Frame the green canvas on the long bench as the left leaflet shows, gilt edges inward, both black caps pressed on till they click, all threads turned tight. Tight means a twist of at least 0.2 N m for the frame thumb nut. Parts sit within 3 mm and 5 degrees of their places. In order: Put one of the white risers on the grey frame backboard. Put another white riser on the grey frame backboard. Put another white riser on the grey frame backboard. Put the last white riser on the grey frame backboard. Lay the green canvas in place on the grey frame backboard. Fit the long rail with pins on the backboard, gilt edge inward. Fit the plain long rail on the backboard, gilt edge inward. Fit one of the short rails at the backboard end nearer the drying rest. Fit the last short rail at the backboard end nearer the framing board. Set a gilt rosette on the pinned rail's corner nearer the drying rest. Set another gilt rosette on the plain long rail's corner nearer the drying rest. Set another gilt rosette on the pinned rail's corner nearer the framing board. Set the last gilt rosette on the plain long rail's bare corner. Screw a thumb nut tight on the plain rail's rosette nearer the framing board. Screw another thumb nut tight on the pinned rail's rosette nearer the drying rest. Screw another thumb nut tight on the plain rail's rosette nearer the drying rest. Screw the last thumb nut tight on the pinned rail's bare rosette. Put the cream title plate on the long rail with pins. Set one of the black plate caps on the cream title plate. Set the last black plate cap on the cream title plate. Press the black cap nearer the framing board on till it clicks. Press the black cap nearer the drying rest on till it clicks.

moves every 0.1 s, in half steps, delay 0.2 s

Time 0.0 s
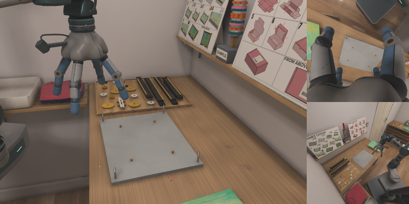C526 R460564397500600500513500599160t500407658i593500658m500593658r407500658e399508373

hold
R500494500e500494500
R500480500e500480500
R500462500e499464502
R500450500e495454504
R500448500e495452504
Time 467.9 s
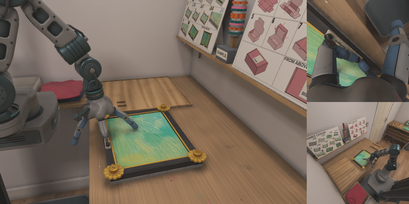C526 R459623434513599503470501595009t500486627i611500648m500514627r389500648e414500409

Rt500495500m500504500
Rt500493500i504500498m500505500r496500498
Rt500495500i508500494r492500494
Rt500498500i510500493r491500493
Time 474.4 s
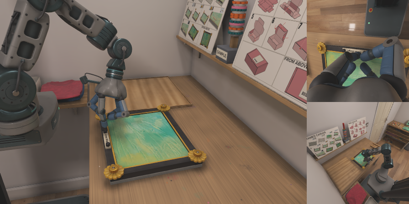C526 R461608428480591463543542580000t500502657i521500624m500521624r480500624e428504421

R521514434
R514524459
R504530484e512514502
R501528498e504516505
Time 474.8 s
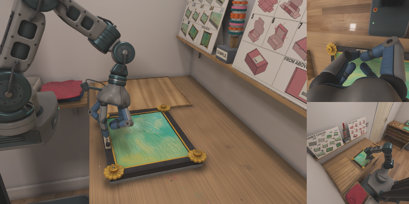C526 R465609415480591463543542580002t500500657i521500624m500521624r480500624e429503417

R500522500e504514505
R500518500e509506505
R501520503
R502524501
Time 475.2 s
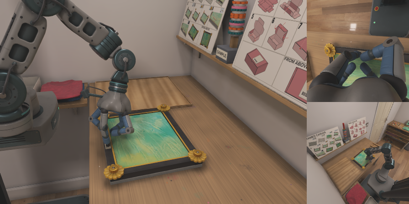C526 R465614414480590462543543580002t500500657i521500624m500521624r480500624e431506418

R500528500
R500530500
Rt500503500
hold
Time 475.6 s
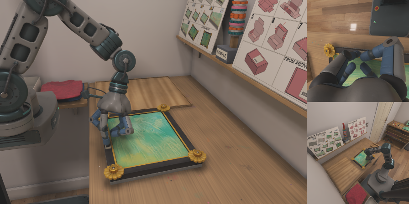C526 R465615414480590462543543579004t500498658i521500624m500521624r480500624e432506419

R501528498t500504499
hold
Rt500504498
Rt500505498
R501516498
R501494498
R500468500503498499500t500505498
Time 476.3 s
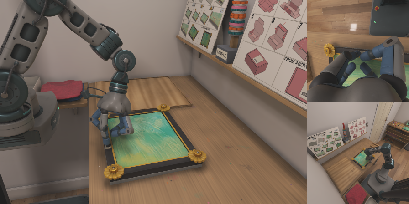C526 R465615414480590461543543579004t500498658i521500624m500521624r480500624e432507419

R498442499506500497500
R498422499513500493500t500499500
R499410497521500491500t500497501
R499402497526500487500
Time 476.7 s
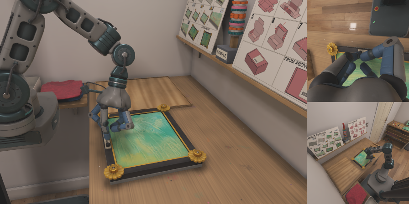C526 R465608415482591463543541581000t500503657i521500624m500521624r480500624e427504416

R497400498529502484500
R497402498529502484500
R497404496528500486500
R499418497525500489500
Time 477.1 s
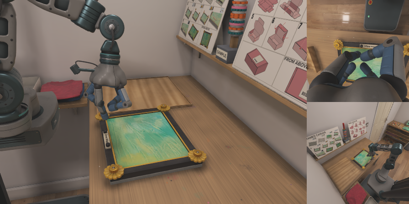C526 R465586415492598483546519587002t500500658i521500624m500521624r480500624e406497401

R499440497518500492500
R500464500511500497500
R500484500
hold
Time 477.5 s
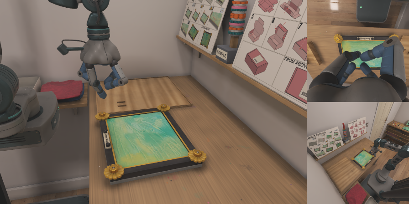C526 R465570414500600498547501588002t500500658i521500624m500521624r480500624e396496397

hold
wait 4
R502502501
R502502501501500498500
hold
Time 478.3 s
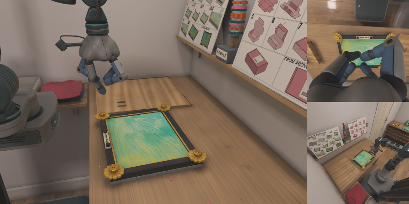C526 R465569414500600499547501588002t500500658i521500624m500521624r480500624e396496397

hold
Rt500499501i500500501m500500501r499500501
Rt500486506i507500512m500506512r493500512
Rt500458510i528500529m500528529r472500529
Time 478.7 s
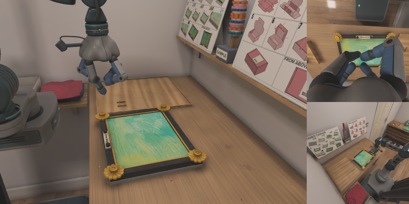C526 R465569415501600500547500588002t500500658i521500624m500521624r480500624e395496397

Rt500430505i555500533m500555533r445500533
Rt500428495i563500520m500563520r437500520
Rr454500505
Rt500475491i524500497m500524497r476500497
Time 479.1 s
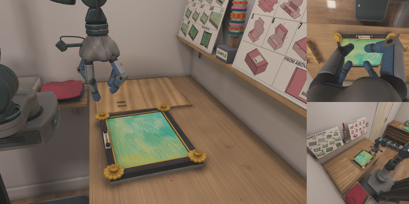C526 R465570415501600500547500588096t500443668i558500658m500559658r442500658e395496397

Rt500490496
Rm500503499r496500499
hold
hold
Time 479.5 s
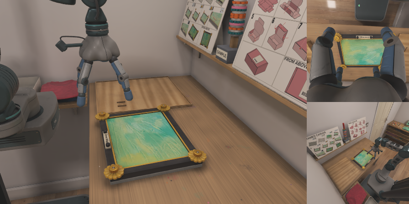C526 R465570415501600500547500588160t500407658i593500658m500593658r408500657e395496397

hold
hold
hold
hold
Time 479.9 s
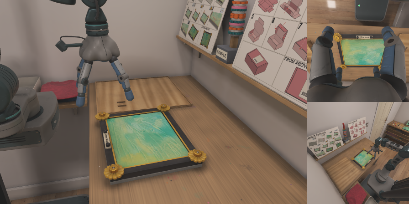C526 R465570415501600500547500588160t500406658i593500657m500593657r406500657e395496397

hold
hold
hold
hold
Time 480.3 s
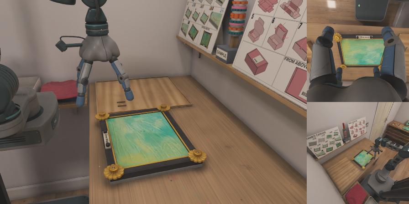C526 R465570415501600500547500588160t500406658i593500657m500593657r406500657e395496397

done
